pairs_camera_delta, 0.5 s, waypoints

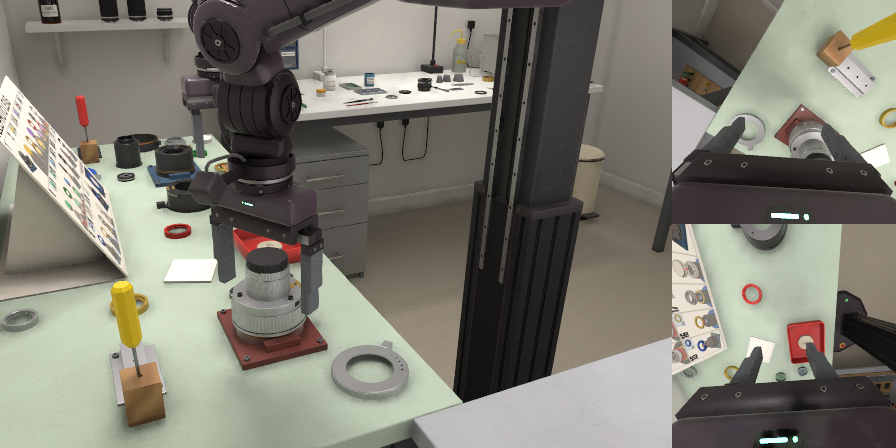R -193 -129 1012, -1 92 40, 92 -15 37, 62. L -78 69 673, -1 92 40, -83 -23 50, 110. Base. Camera 471, 1 -92 -40

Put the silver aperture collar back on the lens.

R: position x=+0 y=+0 z=+0 rotation rx=+0.0 ry=-0.4 rz=-0.3 | L: position x=+107 y=+7 z=+23 rotation rx=+0.1 ry=-8.8 rz=-3.7 | base forward=+0 left=+0 turn_left=+0.0
